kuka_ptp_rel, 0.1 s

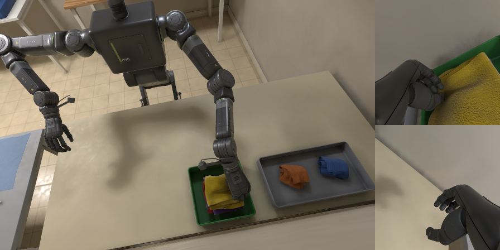R joints 58 100 -81 133 18 -29 73, 389 -367 167, 34 4 -94, 93 11 34, 47, tips 15 16 124, 21 78 125, 4 78 125, -13 78 121, -28 80 109. L joints 62 30 -51 52 32 -51 35, 709 335 94, 15 4 -99, -96 -23 -16, 4, tips 15 -37 124, 21 -56 125, 4 -56 125, -13 -57 122, -28 -59 110. Torso joints 325. Base. Camera 824 210 910, -50 -2 -87, 14 99 -10

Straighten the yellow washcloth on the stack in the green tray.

R: GRIP(46.7)
L: GRIP(4.8)
L: SET_thumb({thumb_x 0.0, thumb_y 1.1, thumb_z -0.5})
L: SET_index({index_x -1.3, index_y -0.5, index_z 0.2})
